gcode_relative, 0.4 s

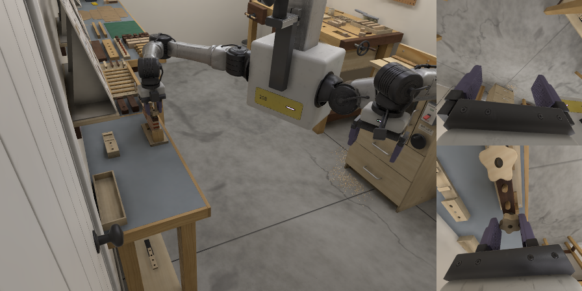R 392 -377 148, 0 0 -100, -92 39 0, 35. L 322 410 316, 0 0 -100, 0 -100 0, 94. Base. Camera 1080 531 784, -62 -52 -59, -65 76 2

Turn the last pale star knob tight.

T1 G91 G1 X-1.4 Y-0.8 Z-0.2 A0.0 B0.0 C-49.8 S1.2
